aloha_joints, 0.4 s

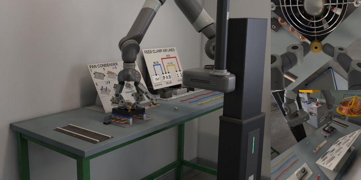R joints -31 32 32 121 -40 40 -152, 295 385 106, 0 0 -100, -70 -72 0, 21, tips 0 -22 176, 30 125 157, 0 22 178, -30 124 157. Torso joints 849. Base. Camera -866 1416 466, 72 -67 -18, -68 -73 0
[-0.537, 0.551, 0.563, 2.120, -0.698, 0.702, -2.657, 0.14, 0.000, -0.022, 0.176, 0.030, 0.125, 0.157, 0.000, 0.022, 0.178, -0.030, 0.124, 0.157, 0.849, 0.000, 0.000, 0.000]

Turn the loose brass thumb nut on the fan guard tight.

[-0.637, 0.525, 0.445, 2.119, -0.580, 0.672, -2.154, 0.03, 0.000, -0.020, 0.174, 0.030, 0.114, 0.165, 0.000, 0.012, 0.176, -0.030, 0.113, 0.166, 0.849, 0.000, 0.000, 0.000]
